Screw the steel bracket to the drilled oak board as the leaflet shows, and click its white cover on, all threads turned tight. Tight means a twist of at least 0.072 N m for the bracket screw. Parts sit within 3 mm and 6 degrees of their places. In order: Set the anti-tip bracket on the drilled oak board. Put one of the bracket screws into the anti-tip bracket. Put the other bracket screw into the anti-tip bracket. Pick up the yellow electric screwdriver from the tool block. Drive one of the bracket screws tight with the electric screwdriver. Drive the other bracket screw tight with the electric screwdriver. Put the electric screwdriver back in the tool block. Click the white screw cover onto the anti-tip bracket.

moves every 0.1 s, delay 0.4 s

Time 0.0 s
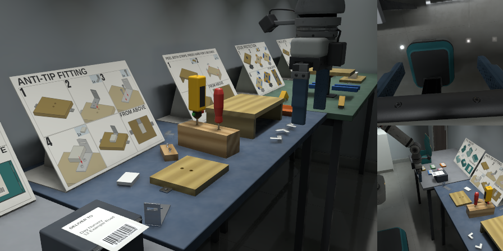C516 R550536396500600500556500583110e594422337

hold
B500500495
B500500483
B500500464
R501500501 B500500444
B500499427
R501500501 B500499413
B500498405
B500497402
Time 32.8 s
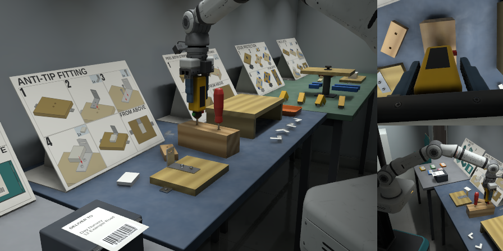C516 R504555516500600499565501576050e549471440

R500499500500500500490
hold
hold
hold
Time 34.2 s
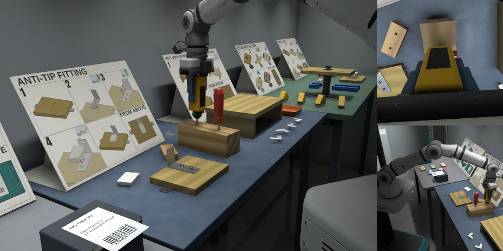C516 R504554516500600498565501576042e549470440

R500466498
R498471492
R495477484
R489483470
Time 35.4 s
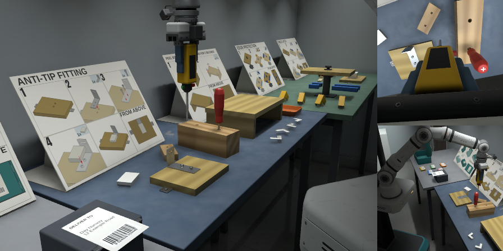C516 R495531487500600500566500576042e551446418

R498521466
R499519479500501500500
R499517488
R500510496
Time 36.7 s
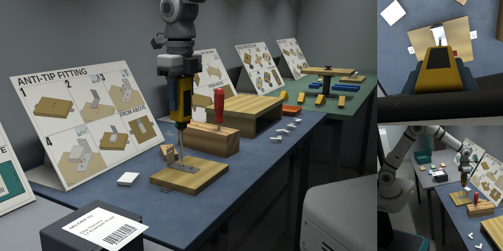C516 R493548460500600500566500575042e549439406

R500507500
R500507500
hold
hold
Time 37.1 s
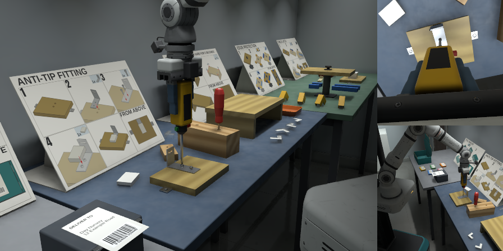C516 R493550460500600500566500575042e549440407

R500507500500501500500
hold
hold
R500507500
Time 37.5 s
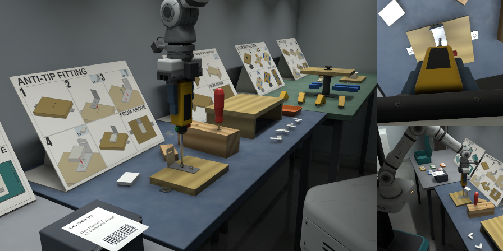C516 R493550460500600500566500575042e549440407

hold
hold
R501507500
hold
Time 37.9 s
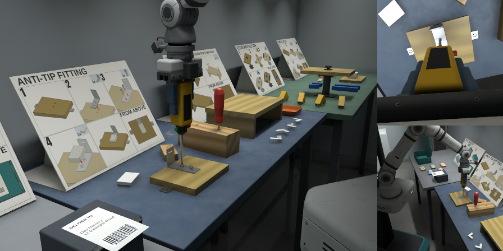C516 R493550460500600500567499574042e548440407

hold
R500507500
R500507500500501500500
hold
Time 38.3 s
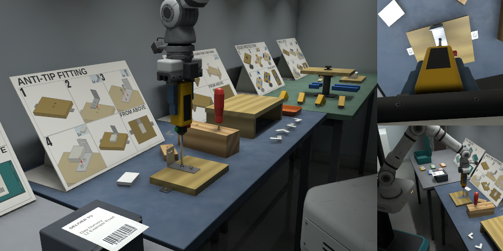C516 R493550460500600500567500574042e549440407

hold
R500507500
hold
hold
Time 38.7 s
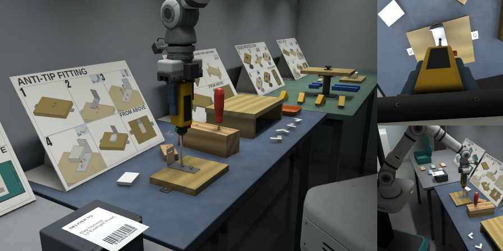C516 R493550460500600500567500574042e549440407

hold
R500507500
hold
hold
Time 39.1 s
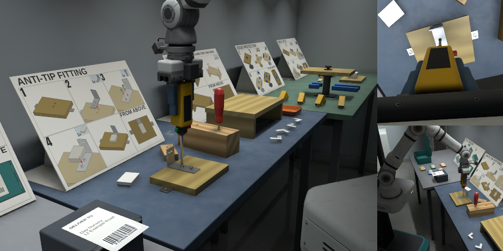C516 R493550460500600501567500574042e548440407

R500507500
R500507500499501500500
hold
R500507500
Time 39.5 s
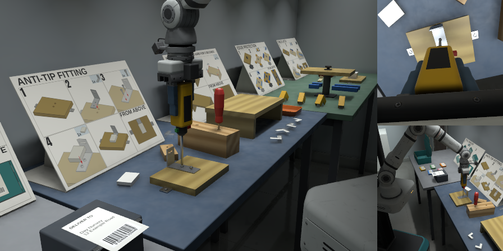C516 R493551460500600501567500574042e548440407

R500507500500500500500
hold
R500507500
hold
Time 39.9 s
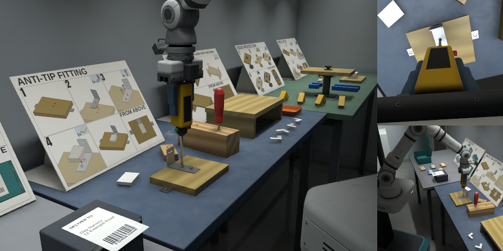C516 R493551460500600500568500573042e548440407

hold
R500507500
R500507500500502500500
R500500501500500500500
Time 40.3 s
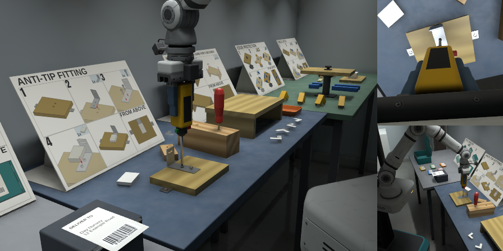C516 R493551460500600500568500574042e548440407

hold
hold
R500500500
hold
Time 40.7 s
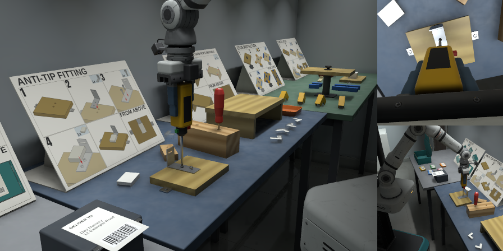C516 R493551460500600501566499575042e548440407

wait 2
R500499500500500500500
R500495500
R500491500
R502486498
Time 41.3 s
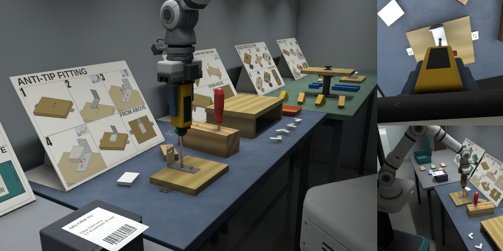C516 R493551460500600500566500575042e548440407

R506481496
R513488492
R515497491
R513503492
R508505495
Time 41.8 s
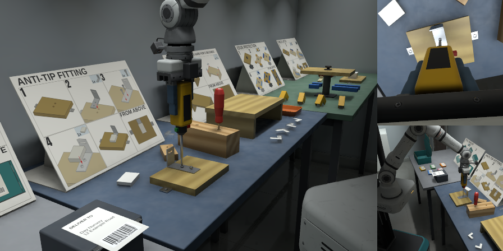C516 R493548459500600500566500575042e550438406

hold
R501502500
hold
hold
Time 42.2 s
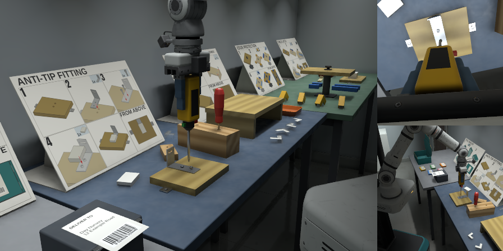C516 R498547456500600500566500575042e553436404

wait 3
R500502499
R500505499
R501506499
R501506499
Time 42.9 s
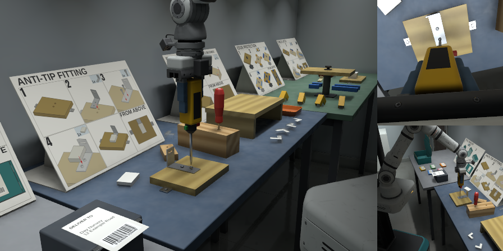C516 R499548456500600500566500575042e553436404

R500507500
R500507500
hold
hold
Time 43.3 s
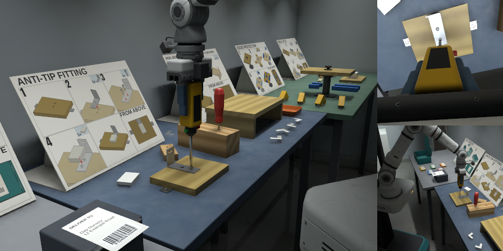C516 R499550456500600500566500575042e552436404

R500506500500501500500
R500506500
hold
R500507500
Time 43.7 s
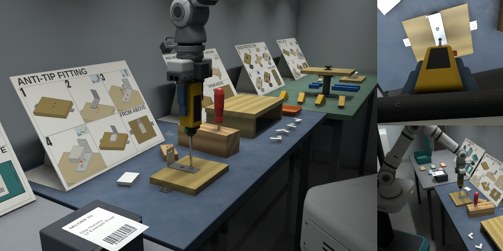C516 R499550456500600500566500575042e552437404

hold
hold
R500506500
hold
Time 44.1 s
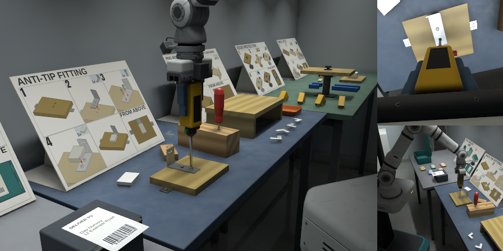C516 R499550456500600500567500574042e552437404

R501506500
hold
R500507500499501500500
hold
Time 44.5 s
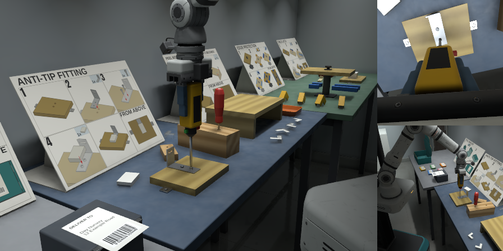C516 R499550456500600500567500575042e552437405

hold
hold
hold
hold
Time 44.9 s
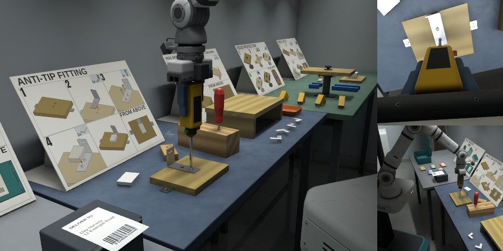C516 R499550456500600500567500574042e552437405

hold
hold
R500506499500501500500
R500507499
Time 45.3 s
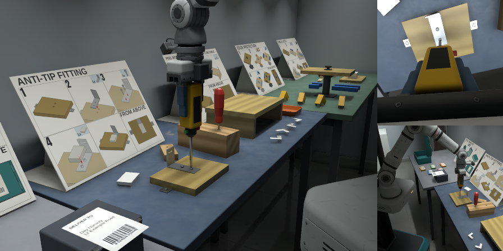C516 R499550456500600500567500574042e552437405

hold
R501506500
hold
R500505500
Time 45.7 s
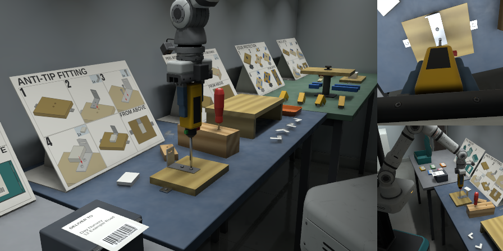C516 R499551456500600500568500573042e552437405

R500506500
hold
hold
R500507500
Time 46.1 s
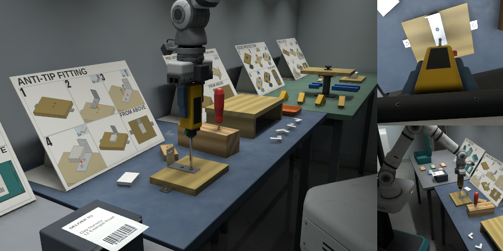C516 R499551456500600500567500574042e552437405

hold
hold
R500500501500500500500
hold
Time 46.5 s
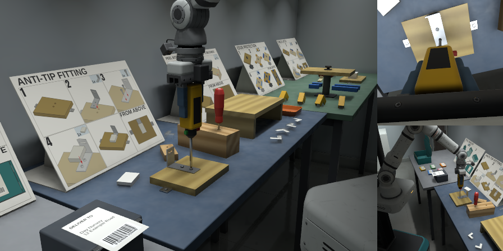C516 R499551456500600500567500574042e552437405

hold
hold
hold
hold
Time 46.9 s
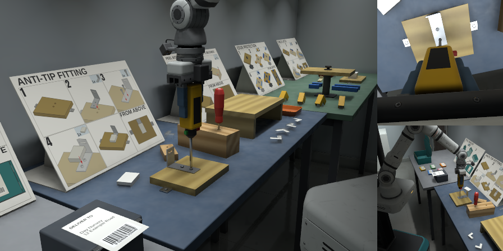C516 R499551456500600500566500575042e552437405

R500499500500500500500
R500495500
R500489501
R500480506
R501470514
R502470529
R502469545
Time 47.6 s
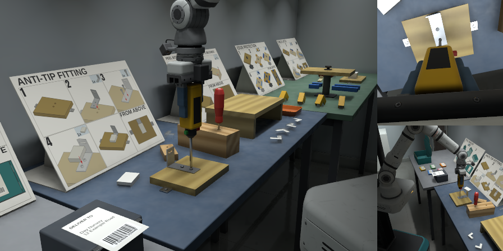C516 R498551456500600499566500575042e552437405

R503470555500499500500
R504472560
R503475562
R504479563
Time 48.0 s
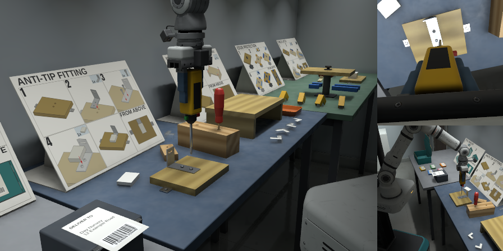C516 R499540464500600500566500575042e555437407

R505487562
R506495559
R507504550
R506511539
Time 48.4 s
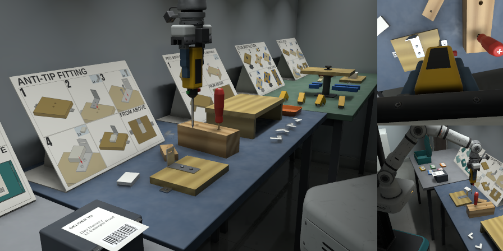C516 R500529489500600499565500576042e553446420

R504516523501499500500
R502516512
R501510503
hold
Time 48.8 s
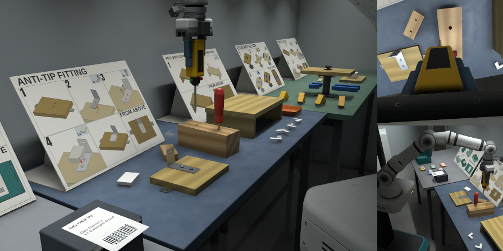C516 R503528511500600499565501576042e551461434

hold
hold
hold
R499507500
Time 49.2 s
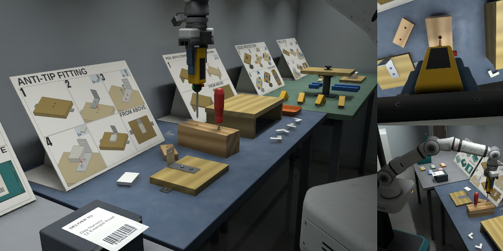C516 R504534516501600500565500576042e551464437

R499514500
R499517500
R499514500
R500517500
R500523500
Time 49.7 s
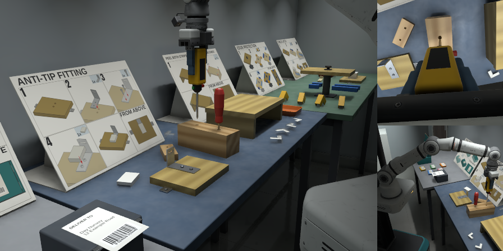C516 R504536516500600500565500576042e550465437

R501528500
R500527500
R500521499
R500513499
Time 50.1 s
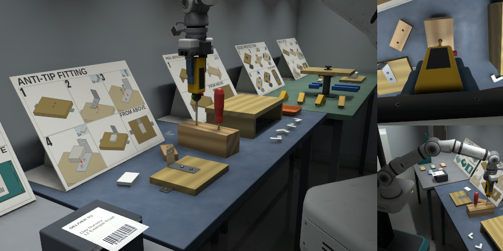C516 R503543516501600500565500576042e550467438

R500505500
hold
hold
R500499499500500501500
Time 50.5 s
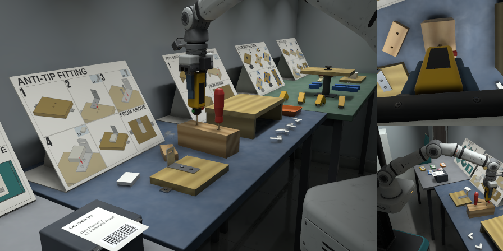C516 R503554516501600500565500576042e549470440

hold
hold
R500499500500500500516
hold
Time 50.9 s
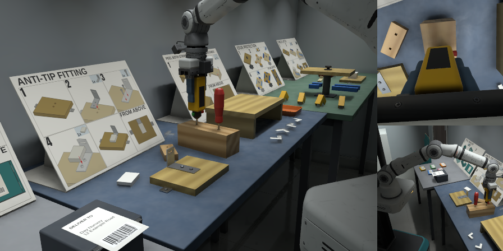C516 R503555516501600500565500576042e549470440

hold
hold
hold
hold
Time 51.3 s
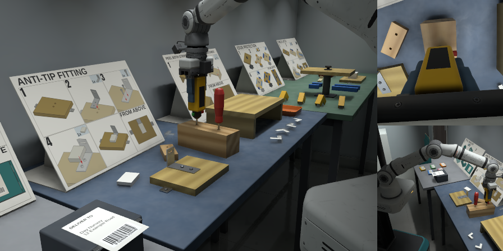C516 R503555516500600500565500576042e549470440

R500492500
R500478500
R500465500
R500457499
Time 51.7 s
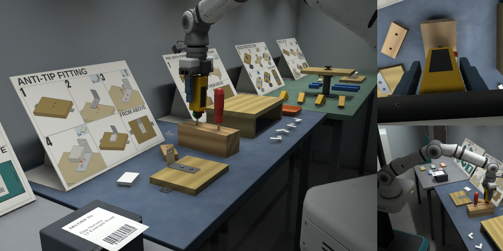C516 R503555516500600500565500576058e549470440

R500459499500499500494
R499464499500496500500
R496473494500492500500
R491479488500487500500
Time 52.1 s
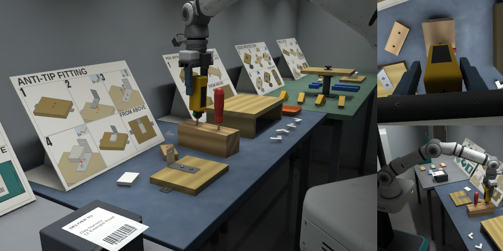C516 R503545516500600500565500576058e550467438

R484485478500481500500
R477492468500475500500
R471499461500471500500
R469505457500469500500
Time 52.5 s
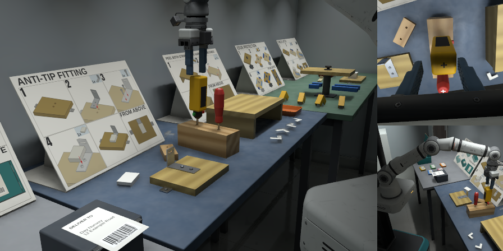C516 R502532515500600500559500581052e550463435

R469513458500468500500
R472522461500468500500
R474531464500468500500
R477536466500468500500
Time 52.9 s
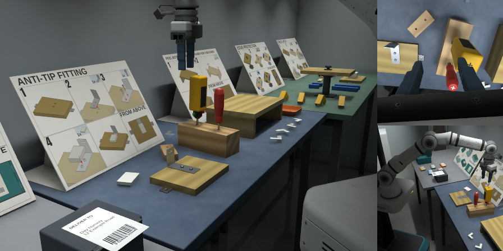C516 R492529502500600500527500596052e546456427

R478538467500467500500
R478539468500467500500
R478540469500467500500
R479541469500468500500
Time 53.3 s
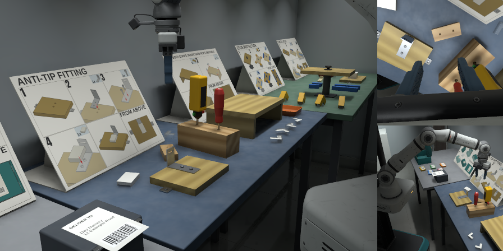C516 R481539486500600500481500598052e541455420

R479540469500468500500
R479540469500467500500
R480539471500469500500
R483536475500472501500
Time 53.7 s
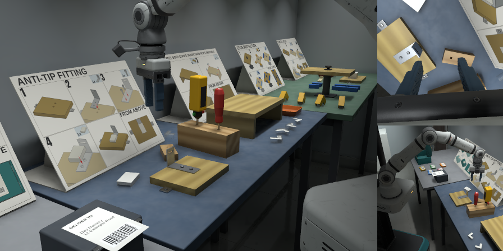C516 R472555474501600500439500579052e534458417

R487530480500478501500
R492524487500483500500
R495516492500489500500
hold
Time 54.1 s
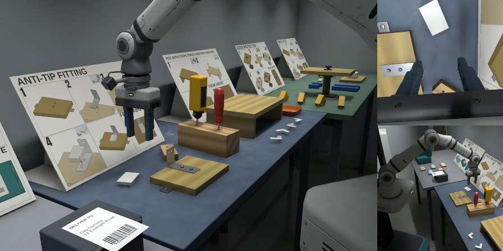C516 R464571462501600500411501545052e526465414

hold
hold
R500500500
hold
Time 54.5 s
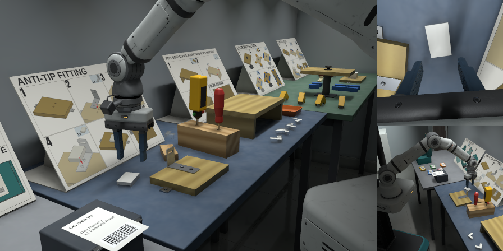C516 R460580457500600500403500525052e522468413

hold
R498507492500498500500
R497515485500497500500
R497520484
R497520489500499500500
R499517495
